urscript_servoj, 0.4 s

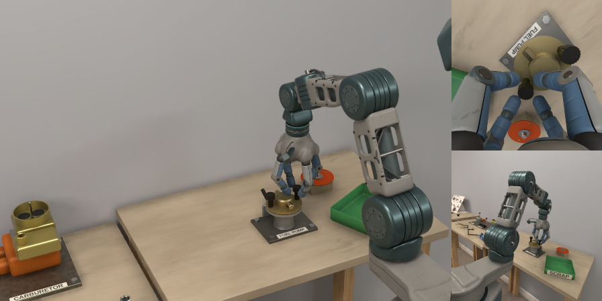R joints 22 -4 18 100 -1 62 4, 592 -180 112, 0 0 -100, 93 -37 0, 35, tips 0 -27 158, 27 0 158, 0 27 157, -26 0 157. Torso joints 590. Base. Camera -461 1125 1142, 62 -62 -48, -72 -69 -4
servoj([0.3796, -0.0650, 0.3109, 1.7485, -0.0097, 1.0736, 0.0777])
rq_move(200)
set_thumb([0.000, -0.027, 0.158])
set_index([0.027, 0.000, 0.158])
set_middle([0.000, 0.027, 0.157])
set_ring([-0.026, 0.000, 0.157])
set_torso([0.590])
set_base([0.000, 0.000, 0.0000])

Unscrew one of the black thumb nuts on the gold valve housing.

servoj([0.2517, 0.1190, 0.3125, 1.7443, -0.0131, 1.0777, 0.9122])
set_ring([-0.027, 0.000, 0.157])
set_base([0.000, 0.000, 0.0002])
